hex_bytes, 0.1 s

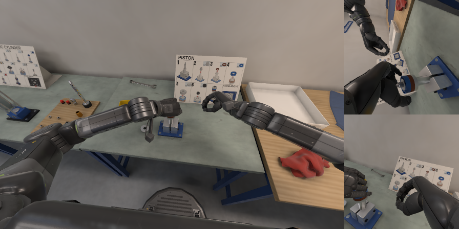R 153 433 394, -52 82 26, 1 -29 96, 11, tips 15 33 124, 23 57 125, 6 61 125, -10 43 56, -22 42 51. L -8 469 399, -5 74 67, -100 0 -8, 42, tips 15 -7 124, 15 -86 126, 6 -44 74, -10 -40 66, -22 -39 59. Base. Head 6 50. Camera 640, 0 78 63, 100 0 0

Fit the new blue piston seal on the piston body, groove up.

7FD805804800800800FFF8008008008008008008008008008008008008008008007C88057638008008008E4800800800800800800800800800800800800800800800800800800800800
